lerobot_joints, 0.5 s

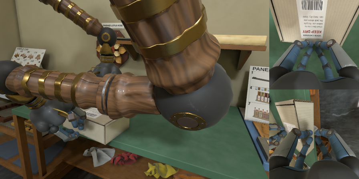R joints 35 44 -120 118 -2 -100 -35, 511 2 48, 62 -10 -78, -43 78 -45, 19, tips 0 -20 179, 19 0 179, 0 19 179, -19 0 179. L joints 10 90 -125 78 98 -56 18, 710 -10 94, -1 0 -100, -68 73 0, 17, tips 0 18 179, 16 -1 179, 0 -19 179, -18 0 179. Torso joints 412. Base. Camera 94 -394 360, 89 36 -27, 39 -92 4
{"right_j1.pos": 35.3, "right_j2.pos": 44.1, "right_j3.pos": -120.5, "right_j4.pos": 117.6, "right_j5.pos": -1.8, "right_j6.pos": -99.8, "right_j7.pos": -34.9, "right_grip.pos": 10, "right_thumb_x.pos": 0.0, "right_thumb_y.pos": -19.6, "right_thumb_z.pos": 178.6, "right_index_x.pos": 19.0, "right_index_y.pos": -0.3, "right_index_z.pos": 179.0, "right_middle_x.pos": -0.1, "right_middle_y.pos": 19.1, "right_middle_z.pos": 178.9, "right_ring_x.pos": -19.3, "right_ring_y.pos": -0.1, "right_ring_z.pos": 178.7, "left_j1.pos": 10.4, "left_j2.pos": 89.7, "left_j3.pos": -124.6, "left_j4.pos": 77.9, "left_j5.pos": 98.2, "left_j6.pos": -56.2, "left_j7.pos": 17.7, "left_grip.pos": 8, "left_thumb_x.pos": 0.0, "left_thumb_y.pos": 17.6, "left_thumb_z.pos": 178.8, "left_index_x.pos": 16.3, "left_index_y.pos": -1.0, "left_index_z.pos": 178.9, "left_middle_x.pos": -0.2, "left_middle_y.pos": -18.5, "left_middle_z.pos": 179.3, "left_ring_x.pos": -17.8, "left_ring_y.pos": 0.0, "left_ring_z.pos": 178.8, "t1.pos": 411.6, "forward.pos": 0.0, "left.pos": 0.0, "turn_left.pos": 0.0}

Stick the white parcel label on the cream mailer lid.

{"right_j1.pos": 35.5, "right_j2.pos": 44.1, "right_j3.pos": -120.6, "right_j4.pos": 117.1, "right_j5.pos": -1.7, "right_j6.pos": -99.0, "right_j7.pos": -34.9, "right_grip.pos": 10, "right_thumb_x.pos": 0.0, "right_thumb_y.pos": -19.8, "right_thumb_z.pos": 179.3, "right_index_x.pos": 19.4, "right_index_y.pos": -0.2, "right_index_z.pos": 179.2, "right_middle_x.pos": -0.1, "right_middle_y.pos": 19.5, "right_middle_z.pos": 179.1, "right_ring_x.pos": -19.7, "right_ring_y.pos": 0.0, "right_ring_z.pos": 178.9, "left_j1.pos": 10.3, "left_j2.pos": 89.4, "left_j3.pos": -125.1, "left_j4.pos": 77.7, "left_j5.pos": 97.6, "left_j6.pos": -55.7, "left_j7.pos": 18.0, "left_grip.pos": 11, "left_thumb_x.pos": 0.0, "left_thumb_y.pos": 22.6, "left_thumb_z.pos": 181.1, "left_index_x.pos": 22.3, "left_index_y.pos": -3.3, "left_index_z.pos": 180.8, "left_middle_x.pos": -0.3, "left_middle_y.pos": -18.1, "left_middle_z.pos": 179.1, "left_ring_x.pos": -17.8, "left_ring_y.pos": 0.2, "left_ring_z.pos": 179.3, "t1.pos": 411.0, "forward.pos": 0.0, "left.pos": 0.0, "turn_left.pos": 0.0}
